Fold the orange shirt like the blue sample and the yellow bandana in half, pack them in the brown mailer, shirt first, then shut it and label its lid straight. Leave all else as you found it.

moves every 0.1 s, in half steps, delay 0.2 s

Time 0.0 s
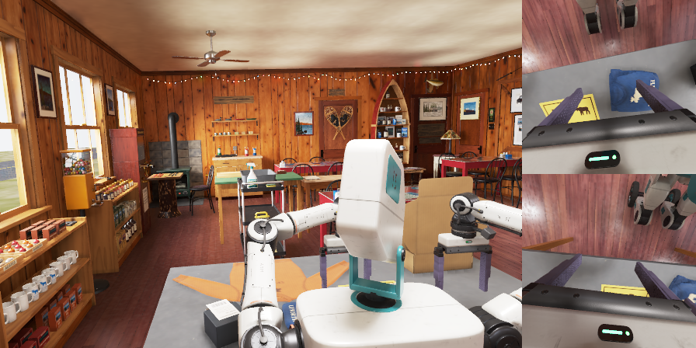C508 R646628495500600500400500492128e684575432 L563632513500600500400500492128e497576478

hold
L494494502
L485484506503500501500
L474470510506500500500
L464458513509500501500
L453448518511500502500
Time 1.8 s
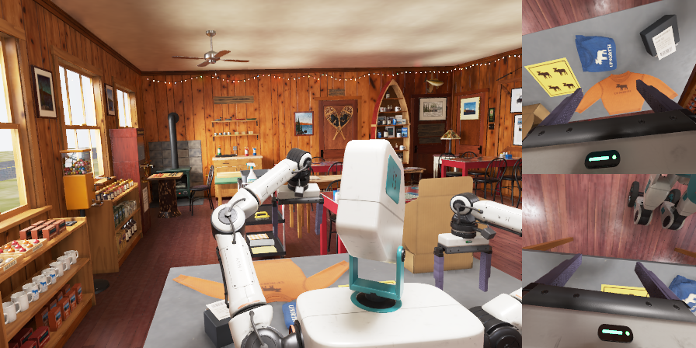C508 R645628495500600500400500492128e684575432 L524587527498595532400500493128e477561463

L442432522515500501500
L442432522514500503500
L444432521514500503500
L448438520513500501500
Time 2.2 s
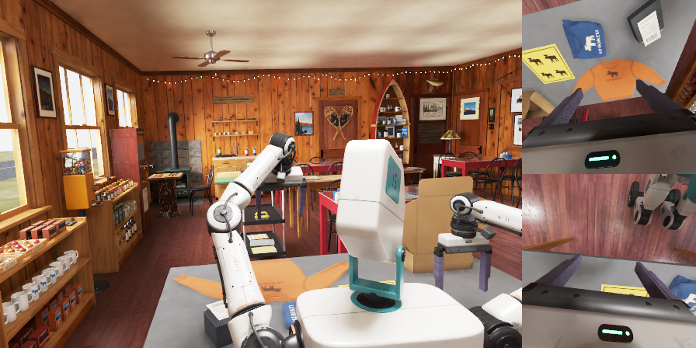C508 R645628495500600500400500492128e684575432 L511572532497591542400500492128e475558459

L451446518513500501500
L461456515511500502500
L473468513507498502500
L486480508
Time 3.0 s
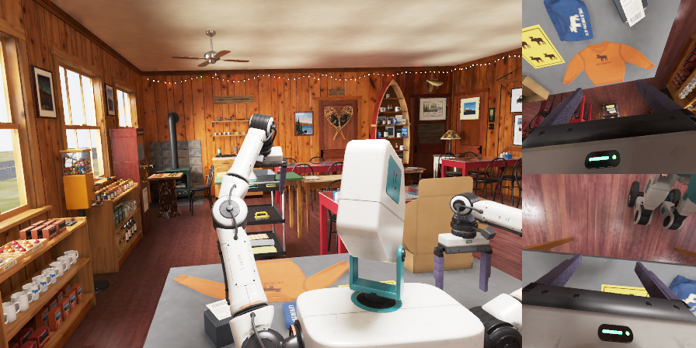C508 R646628495500600500400500492128e684575432 L497556538496585553400500492128e479554456

R500496500 L501498502e499494498
R500486500e500486500 L500488500e499484498
R500474500e500474500 L500474500e500474500
R500464500e500464500 L500464500e503464501
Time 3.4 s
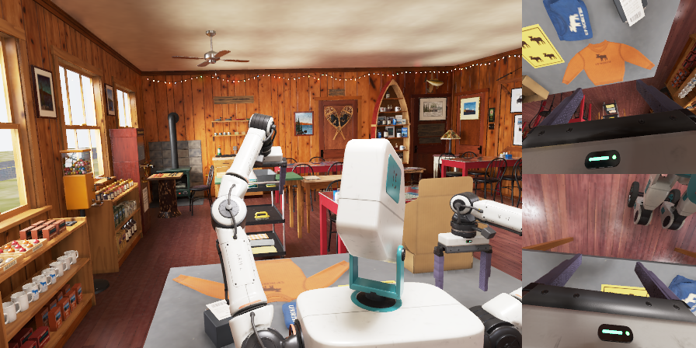C508 R646627495500600500400500492128e684575432 L497555538496585553400500492128e478553455

R500454500e498458501 L500454500e511458502
R500452500e498456501 L502450499e515456501
R500458500e500458500 L502456499e506458500
R500462500e500460500 L500462500e500460500
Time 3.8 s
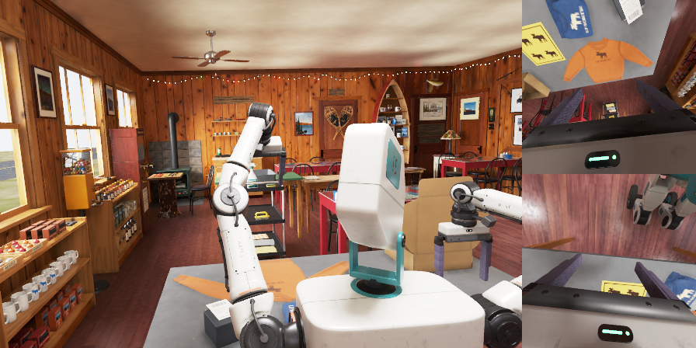C508 R645618495500600500400500492128e683568432 L497546538496585553400500492128e479546456

R500460500e500462500 L498462501e500462500
R500462500e500462500 L500462500e498462501
R500462500e500462500 L500462500e500460500
R500464500e500462500 L500464500e498462501
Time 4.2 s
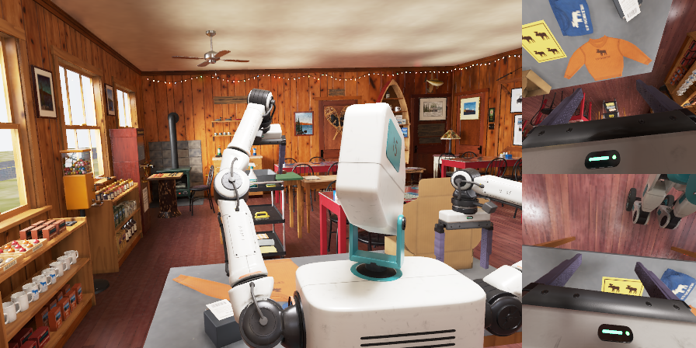C508 R645609495500600500400500492128e683559432 L497537538496585553400500492128e481537455

R500464500e500462500 L500462500e498462501
R500464500e500462500 L500462500e498462501
R500460500e500462500 L500460500e503460501
R500460500e500462500 L500462500e502460499
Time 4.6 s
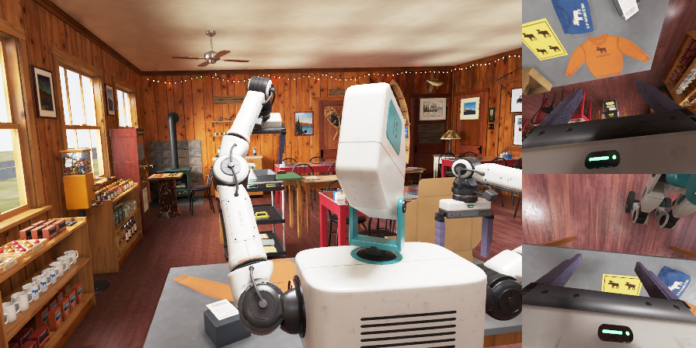C508 R645601495500600500400500492128e683550432 L497529538496585553400500492128e480528455

R500464500e500462500 L500464500e498462501
R500464500e500462500 L500464500e498462501
R500466500e503464501 L501466502e494464500
R500476500e504470500 L500476500e480466499
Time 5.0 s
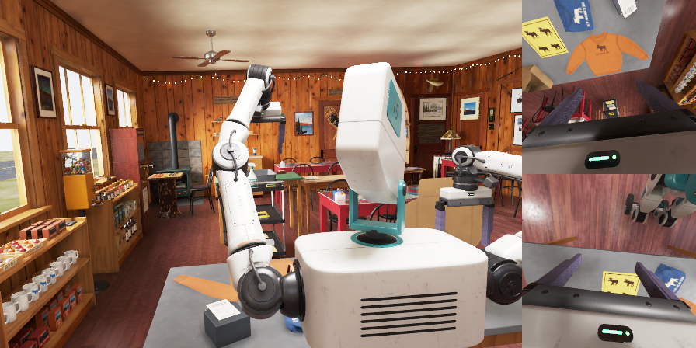C508 R646592495500600500400500492128e683541432 L497520538496585553400500492128e481520455

R500490500e504484500 L498490501e483482500
L498498501
hold
hold
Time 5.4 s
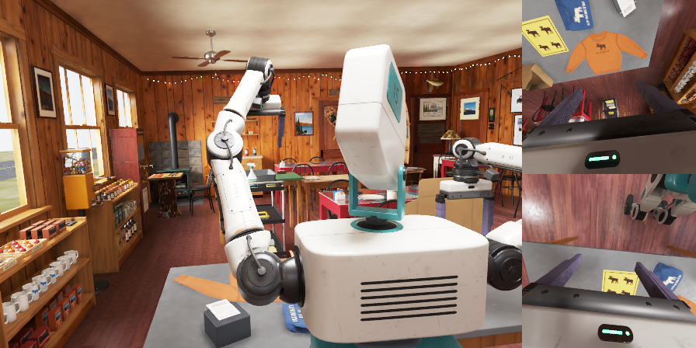C508 R645588495500600500400500492128e684535432 L497516538496585553400500492128e478513455

hold
hold
B500500503
B500500508
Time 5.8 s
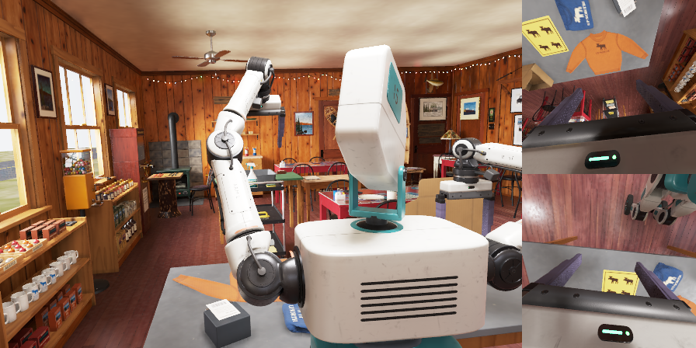C508 R645588495500600500400500492128e684536432 L497516538496585553400500492128e478513455

B500500514
B500500521
B500500528
B500500535
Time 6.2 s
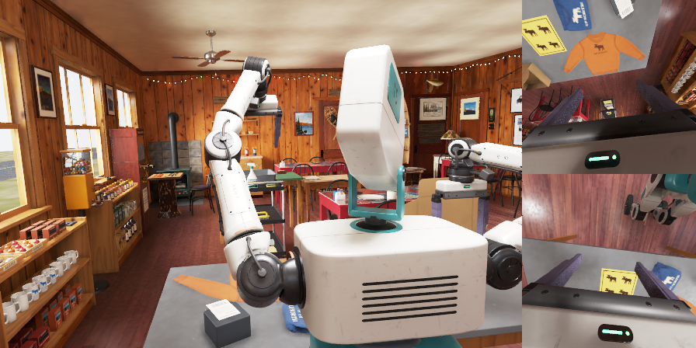C508 R643588497500600500401500489128e683535435 L493516536494585553401500489128e477513453

R498500501 L497500499 B500500540
B500500546
B500500551
B500500556
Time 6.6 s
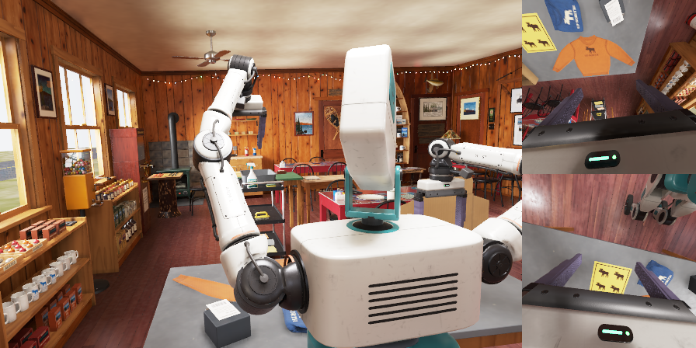C508 R631588506500600500402500478128e679535447 L478516527488585552402500478128e472513445

B500500561
R498498501 B500500566
L497500499 B500500570
B500500573
